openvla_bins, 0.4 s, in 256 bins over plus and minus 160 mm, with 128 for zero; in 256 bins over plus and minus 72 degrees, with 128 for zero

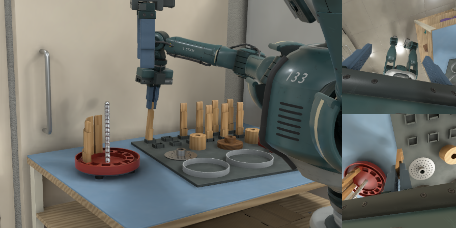R -64 -29 1691, -12 96 24, 87 -2 49, 6. L -41 -94 838, -2 98 22, -10 -22 97, 110. Base. Camera 508, 2 -98 -22

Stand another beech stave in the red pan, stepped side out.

86 131 92 127 65 118 0 128 128 128 128 128 128 255 128 128 128
